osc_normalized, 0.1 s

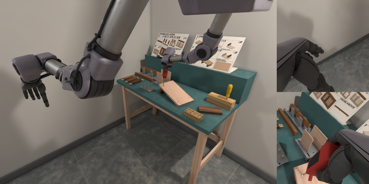R 535 -488 249, 19 -2 -98, 42 -90 10, 35, tips 8 20 123, 22 68 124, 5 72 124, -12 43 55, -28 40 51. L 594 423 335, 0 0 -100, -100 0 0, 96, tips 15 12 123, 26 -105 124, 5 -106 125, -16 -106 122, -40 -102 103. Base. Camera -154 489 669, 65 -60 -47, -70 -72 -4

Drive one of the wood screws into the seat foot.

[0.000, 0.000, 0.000, 0.000, 0.000, 0.000, 0.57, 0.000, 0.000, 0.000, 0.000, 0.000, 0.000, 0.000, 0.000, 0.000, 0.000, 0.000, 0.000, 0.000, 0.000, 0.000, 0.000, 0.000, 0.000, 0.000, 0.000, 0.000, -1.00, 0.000, 0.000, 0.000, 0.000, 0.000, 0.000, 0.000, 0.000, 0.000, 0.000, 0.000, 0.000, 0.000, 0.000, 0.000, 0.000, 0.000, 0.000]
